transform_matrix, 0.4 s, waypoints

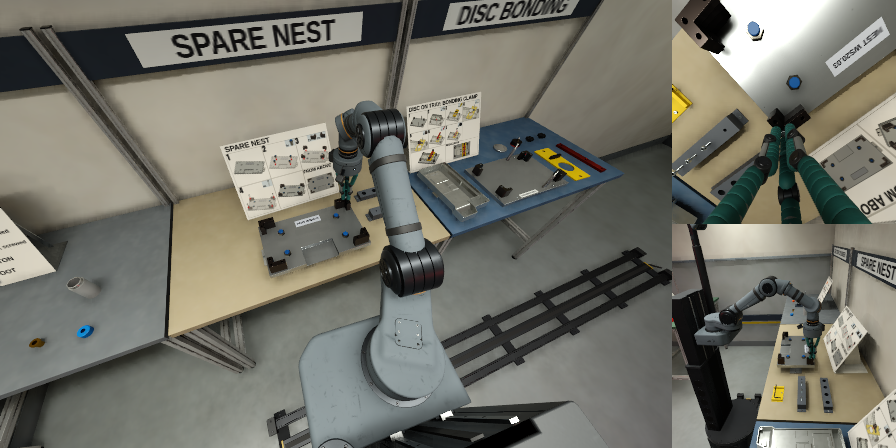R 653 -86 106, 0 0 -100, -14 99 0, 8. Base. Head -17 52. Camera 12 147 786, 59 -18 -78, -29 -96 0
matrix: -0.990 -0.140 0.002 0.653 -0.140 0.990 0.001 -0.086 -0.002 0.000 -1.000 0.106; gripper: 0.008
base: 0.000 0.000 0.000
head: -0.291 0.901

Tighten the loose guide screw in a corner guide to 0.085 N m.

matrix: -0.738 0.675 0.001 0.654 0.675 0.738 -0.001 -0.086 -0.001 0.000 -1.000 0.106; gripper: 0.001
